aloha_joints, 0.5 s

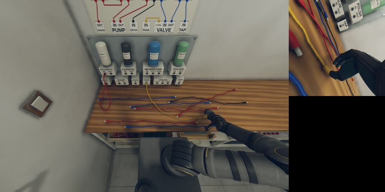R joints 110 50 49 124 -58 -14 -34, 351 -327 856, 23 -35 -91, 97 12 20, 20, tips 13 24 104, 20 57 105, 5 57 105. Torso joints 570. Base. Head 0 52. Camera 14 158 1536, 62 0 -79, 0 -100 0
[1.912, 0.865, 0.848, 2.167, -1.012, -0.250, -0.595, 0.25, 0.013, 0.024, 0.104, 0.020, 0.057, 0.105, 0.005, 0.057, 0.105, 0.570, 0.000, 0.000, 0.000, -0.001, 0.909]

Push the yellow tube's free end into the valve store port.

[1.825, 0.898, 0.738, 2.165, -0.947, -0.336, -0.675, 0.28, 0.013, 0.020, 0.105, 0.020, 0.056, 0.105, 0.005, 0.056, 0.105, 0.570, 0.000, 0.000, 0.000, -0.001, 0.909]
